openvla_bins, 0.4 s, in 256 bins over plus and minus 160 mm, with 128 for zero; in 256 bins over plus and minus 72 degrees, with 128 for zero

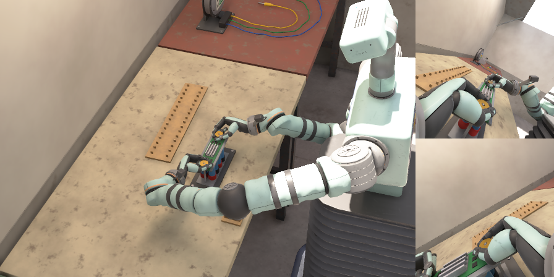R 21 -6 1861, -77 61 -18, -59 -56 58, 1, tips 14 26 103, 15 38 101, 5 40 53. L 3 74 1784, 94 -2 33, 25 69 -68, 0, tips 15 -28 103, 15 -39 101, 6 -38 48. Base. Camera 1422, -5 -70 -71

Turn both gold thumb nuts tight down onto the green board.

131 127 129 128 128 127 0 126 115 138 125 136 134 128 129 127 125 129 128 128 128 127 0 127 141 137 126 120 135 128 128 126 128 128 128
